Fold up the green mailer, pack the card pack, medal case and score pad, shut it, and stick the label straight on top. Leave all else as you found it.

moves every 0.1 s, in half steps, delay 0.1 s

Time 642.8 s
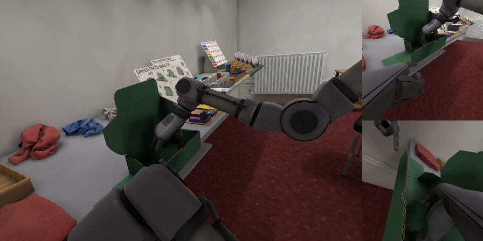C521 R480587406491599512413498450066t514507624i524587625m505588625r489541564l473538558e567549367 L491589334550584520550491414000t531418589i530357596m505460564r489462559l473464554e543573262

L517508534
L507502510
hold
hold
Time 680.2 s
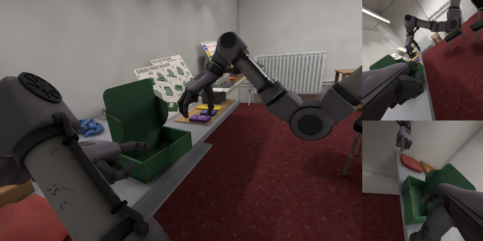C521 R513556419488599501405488472072t515503624i524590625m505591625r489540566l473538560e586558383 L462561334510597522458524412000t531418589i530357597m505460564r489462559l473464554e507555267

R606498545490516507500
R597498540492516506500
R562498525494510505500
R521500508
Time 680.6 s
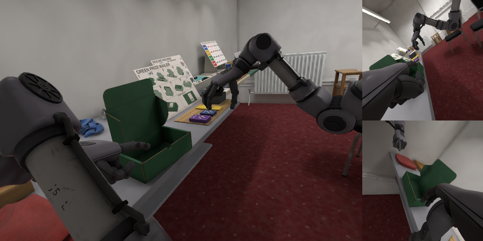C521 R532555427483598498403482483072t515503624i524590625m505590625r489540566l473538560e614561398 L463562334510597522458524412000t531418589i530357597m505460564r489462559l473464554e507555267

hold
hold
hold
hold
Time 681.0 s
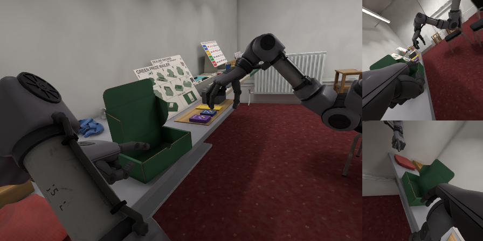C521 R531555427483598497403482483072t515503624i524590625m505591625r489540566l473538560e615561398 L462562334510597522458524412000t531418589i530357597m505460564r489462559l473464554e507555267

R502500499 L501500502
R502500499 L499498503
R503500501
hold
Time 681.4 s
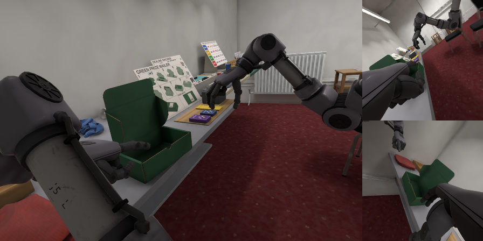C521 R532555427483598497403482483072t515503624i524590625m505591625r489540566l473538560e616561399 L462561334510597522458524412000t531418589i530357597m505460564r489462559l473464554e507555267

hold
hold
Lt493536529i496538526m500496536r500498507l500500504
Lt488567535i493561529m500464560
Lt487564528i495548521m500459552l500499504
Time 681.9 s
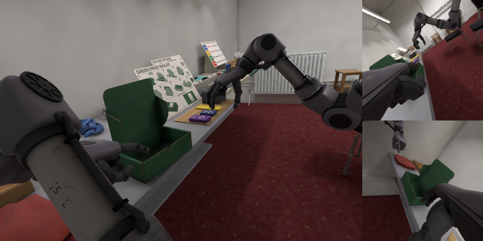C521 R532555427483598497403482483072t515503624i524590625m505591625r489540566l473538560e616561399 L462561334510597522458524412022t524461621i525402624m505445613r489461565l473464558e507555267

Lt490541510i498522505m500455525r500499502l500499502
Lt494525501i500499500m500479505
Lt497518500i501493501m500481502
Lt498518499i501490500m500485500
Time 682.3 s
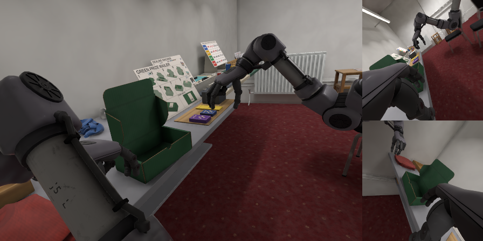C521 R532555427483598497403482483072t515503624i524590625m505591625r489540566l473538560e616561399 L462561334510597522458524412070t516495625i525408625m505412625r489460566l473463559e507555267

Lt499512500i501490500m500485500
Lt500511499m500488500
Lt500508498
Lt500505499i500497500 B500497500
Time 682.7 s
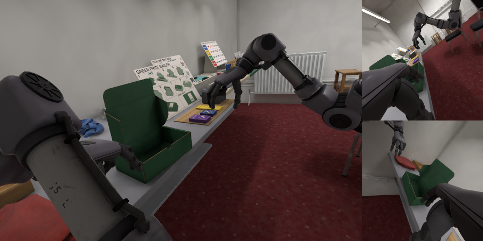C521 R532555427483598497403482483072t515503624i524590625m505591625r489540566l473538560e616561399 L462561334510597522458524412096t515510624i526398625m505394626r489460566l473463559e507555267

Li500497499 B501492500
B503485499
B504478499
B504471499
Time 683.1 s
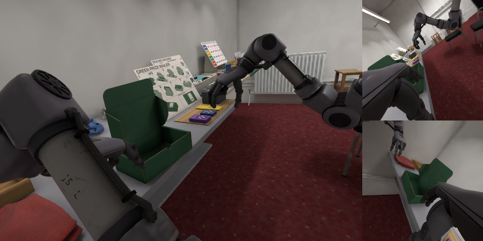C521 R535555434482598497403482483072t515503624i524590625m505591625r489540566l473538560e619561404 L465561341510597522458524412096t515512623i526398626m505394625r489460566l473463559e509555273

B505465498
B506459498
B508453498
L500500504 B508448498
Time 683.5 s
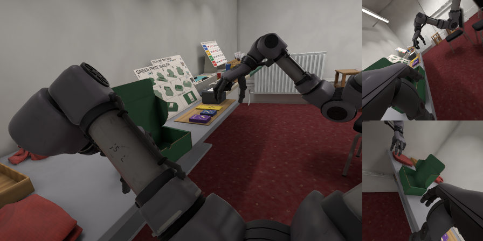C521 R543555448483598497403482484072t515503624i524590625m505591625r489540566l473538560e627561419 L472561355510597522458524412096t515512623i526398626m505394625r489460566l473463559e517555288

B509443497
B510438497
B510434497
B510432497
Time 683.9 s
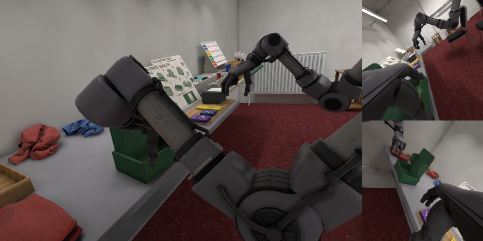C521 R557555476482598498403482485072t515503624i524590625m505591625r489540566l473538560e639561442 L486561384510597522457524413096t515512623i526398626m505394625r489460566l473463559e528555313

B511430496
B511429496
B511428497
B511426497
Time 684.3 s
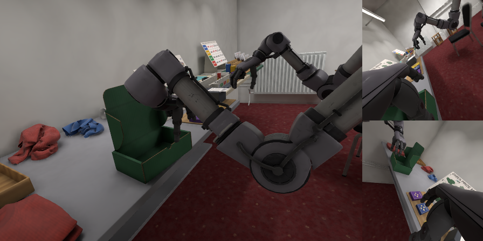C521 R571555500482598498403482486072t515503624i524590625m505591625r489540566l473538560e655561469 L499561409510597521456524413096t515512623i526398626m505394625r489460566l473463559e542555341

B511426496
B511428496
B511430497
B511433497
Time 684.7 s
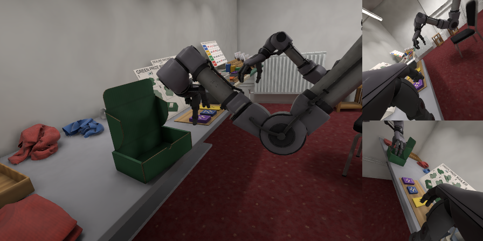C521 R587555528482598498402482487072t515503624i524590625m505591625r489540566l473538560e670561496 L514561438511597521455524414096t515512623i526398626m505394625r489460566l473463559e556555369

B510435497
B509439497
B509444497
B508449498
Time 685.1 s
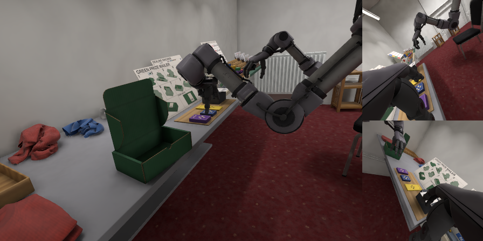C521 R603555554482598498402482488072t515503624i524590625m505591625r489540566l473538560e684561520 L529562465511597521454524414096t515512623i526398626m505394625r489460566l473463559e569555394

B507455498
B506461498
B505466498
B504473499
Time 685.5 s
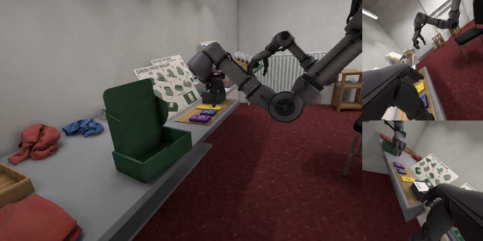C521 R610555568482598498402482488072t515503624i524590625m505591625r489540566l473538560e693561535 L536561479511597521454524414096t515512623i526398626m505394625r489460566l473463559e577555409

B503479499
B502487499
B501494500
hold
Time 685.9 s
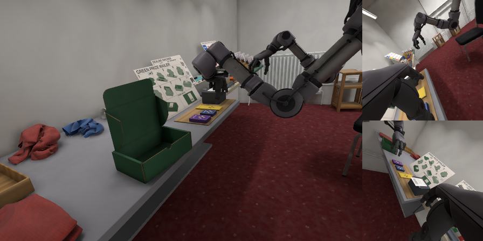C521 R614555573482598498402482488072t515503624i524590625m505591625r489540566l473538560e696561540 L539561485511597521454524415096t515512623i526398625m505394625r489460566l473463559e580555415

hold
hold
hold
hold
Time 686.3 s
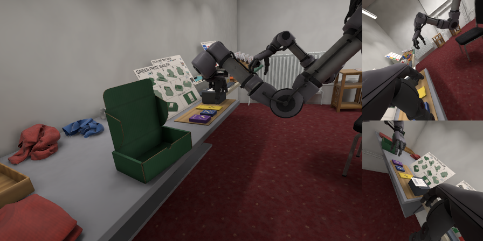C521 R613555573482598498402482488072t515503624i524590625m505591625r489540566l473538560e696561540 L539561484511597521454524415096t515512623i526398625m505394625r489460566l473463559e580555415

hold
L464512492491494504500t500497501i500499500m500501500
L425524485484488507500t500493502i500503500m500505500
L409526482480486509500t500491501i499506500m500508500
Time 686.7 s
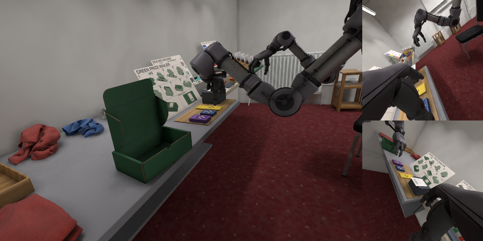C521 R614555573482598498402482488072t515503624i524590625m505591625r489540566l473538560e696561540 L532564482508598516457518411096t515509624i526398626m505395625r489460566l473463559e578552417

L410526481480488509500t500490501i499509500m500510500
L423530489483494510500t500496500i500504500m500510500
L437534502486502508500t500497500i500504500m500505500
L463538521492516506500t500501500i500499500m500499500
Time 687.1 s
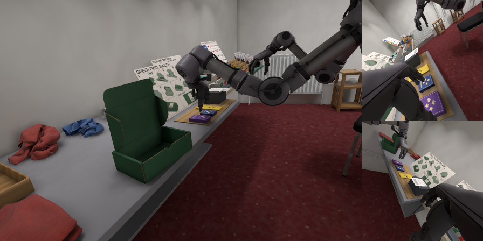C521 R613555573482598498402482488072t515503624i524590625m505591625r489540566l473538560e696561540 L515571479503600504460505408079t515501625i525406626m505407625r489460566l473463559e571543425

L484536533495526504500t500490501i500505500m500503500r500500499l500499499
L498524525499520503500t500500499i500500499m500502500r500500499l500499500
Lt500501500i500499500m500501500r500499500
L500502500t500490500i500506501m500507500r500500499l500500499
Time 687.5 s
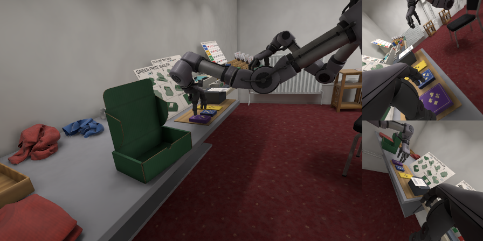C521 R613555573482598498402482488072t515503624i524590625m505591625r489540566l473538560e696561540 L513576484502600502449503414077t515499625i525407625m505408625r489460566l473462559e570537433

Lt500500499i500501500m500500499r500500501l500500501
Lm500499500
Lt500506499r500500501
hold
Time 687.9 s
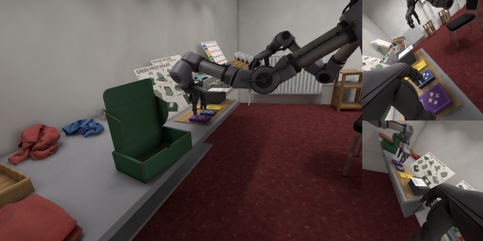C521 R613555573482598498402482488072t515503624i524590625m505591625r489540566l473538560e696561540 L513576484501600502449503414075t515498624i525409625m505408625r489460566l473462560e570537433

L499500498
L497498497
hold
hold
hold
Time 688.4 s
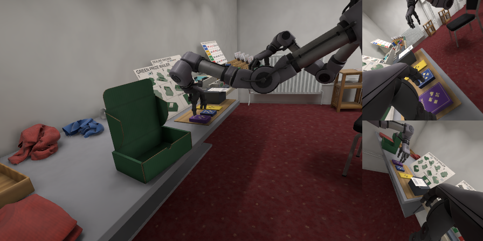C521 R613555573482598498402482488072t515503624i524590625m505591625r489540566l473538560e696561540 L512575484501600502449503414075t515498624i525409625m505408626r489460566l473462560e569537433

L498530496500496500500
L495554494500494500500
L497548493
L498530496
